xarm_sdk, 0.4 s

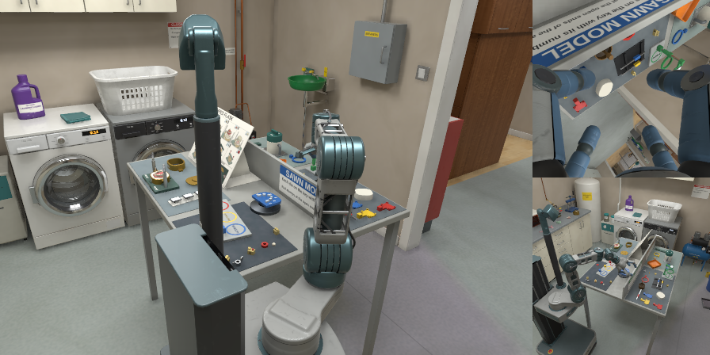R 499 410 1140, 52 48 -71, 67 29 69, 86, tips 0 -53 157, 52 0 157, 0 52 157, -52 0 157. Base. Camera -354 -515 1667, 49 76 -44, 85 -53 3
arm.set_servo_cartesian([499.2, 409.8, 1140.2, 135.9, -10.1, 122.9])
arm.set_gripper_position(454)
arm.move_thumb(0.0, -52.6, 157.2)
arm.move_index(52.0, 0.0, 157.3)
arm.move_middle(0.0, 52.1, 157.4)
arm.move_ring(-52.4, 0.0, 157.4)
base.move(0.0, 0.0, 0.0)

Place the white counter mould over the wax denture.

arm.set_servo_cartesian([499.1, 410.0, 1140.6, 135.9, -10.1, 122.9])
arm.set_gripper_position(457)
arm.move_thumb(0.0, -52.8, 157.2)
arm.move_index(52.2, 0.0, 157.3)
arm.move_middle(0.0, 52.5, 157.4)
arm.move_ring(-52.7, 0.0, 157.4)
base.move(30.4, 0.4, 1.2)
